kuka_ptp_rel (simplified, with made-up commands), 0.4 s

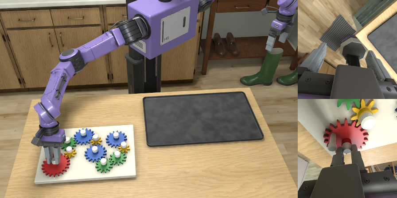R joints 128 107 66 66 -79 -93 -147, 316 -814 934, 23 -23 -95, 70 71 0, 21. L joints 147 20 30 78 -3 -97 53, 556 211 1125, 0 0 -100, 0 -100 0, 94. Torso joints 729. Base. Camera 1094 -1007 1912, -55 48 -68, 66 75 -1

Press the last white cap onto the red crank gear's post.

R: PTP_REL {A1 0.03, A2 0.11, A3 0.12, A4 0.10, A5 0.04, A6 -0.05, A7 0.08}
R: GRIP(37.3)
L: PTP_REL {A1 0.07, A2 0.06, A3 -0.01, A4 0.08, A5 -0.02, A6 0.02, A7 -0.01}
